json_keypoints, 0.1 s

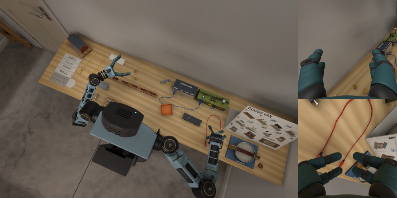R 268 -584 88, 22 -33 -92, 69 -62 39, 21, tips 19 -18 109, 19 18 109, -19 18 109, -19 -19 109. L 446 223 303, 80 -59 -7, -58 -74 -35, 112, tips 19 66 131, 19 -66 131, -19 -66 131, -19 66 131. Base. Camera 52 -125 1294, 23 9 -97, 39 -92 1
{"right": {"points": [241.6, -544.3, 198.0, 254.1, -571.4, 80.1, 282.1, -596.5, 95.8], "thumb": [18.6, -18.5, 109.2], "index": [18.6, 18.5, 109.1], "middle": [-18.6, 18.4, 109.3], "ring": [-18.6, -18.7, 109.1]}, "left": {"points": [349.9, 294.6, 312.0, 408.0, 174.7, 280.4, 484.1, 271.8, 326.6], "thumb": [18.6, 66.1, 131.0], "index": [18.6, -66.1, 131.0], "middle": [-18.6, -66.1, 131.0], "ring": [-18.6, 66.1, 131.0]}, "base": [0.0, 0.0, 0.000]}

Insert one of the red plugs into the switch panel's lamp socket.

{"right": {"points": [236.9, -580.3, 198.4, 244.7, -595.4, 77.9, 267.5, -626.7, 90.2], "index": [18.6, 18.2, 109.0], "middle": [-18.6, 18.9, 109.3], "ring": [-18.6, -18.8, 109.0]}, "left": {"points": [350.2, 294.6, 312.0, 408.4, 174.8, 280.4, 484.4, 271.8, 326.6]}, "base": [0.0, 0.1, 0.000]}
